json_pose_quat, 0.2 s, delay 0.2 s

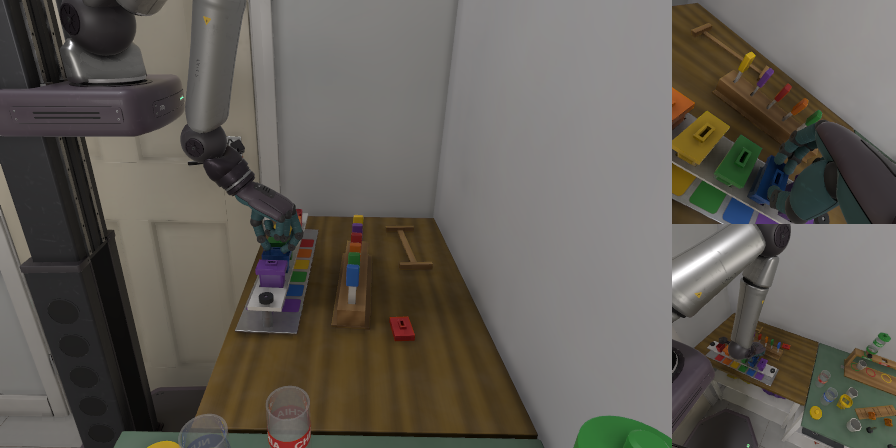R 359 -107 109, 1 0 -100, 100 -10 1, 23, tips 15 27 123, 23 67 125, 6 62 123, -10 40 61, -21 39 55. Camera 438 -843 493, 4 91 -42, 100 -4 1
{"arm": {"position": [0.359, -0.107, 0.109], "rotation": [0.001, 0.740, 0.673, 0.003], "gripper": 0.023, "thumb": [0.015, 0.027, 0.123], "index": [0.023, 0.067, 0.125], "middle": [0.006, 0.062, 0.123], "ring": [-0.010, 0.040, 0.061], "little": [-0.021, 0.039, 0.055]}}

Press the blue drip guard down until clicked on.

{"arm": {"position": [0.363, -0.110, 0.121], "rotation": [-0.001, 0.752, 0.659, 0.001], "gripper": 0.057, "thumb": [0.015, 0.007, 0.125], "index": [0.024, 0.086, 0.126], "middle": [0.006, 0.086, 0.125], "ring": [-0.010, 0.040, 0.065], "little": [-0.021, 0.039, 0.058]}}
